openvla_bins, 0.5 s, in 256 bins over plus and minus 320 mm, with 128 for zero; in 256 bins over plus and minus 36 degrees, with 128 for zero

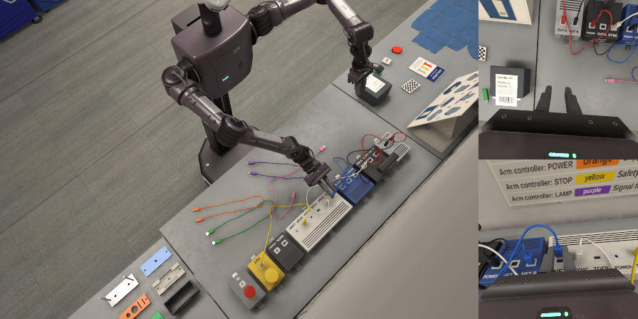R 394 136 1409, 65 76 -1, -74 63 -24, 15. L 543 -311 1483, 27 60 75, -74 63 -24, 26. Base. Camera 1438, -10 -46 -88

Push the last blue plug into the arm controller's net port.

129 132 135 128 128 128 0 128 128 128 128 128 128 60 128 128 128
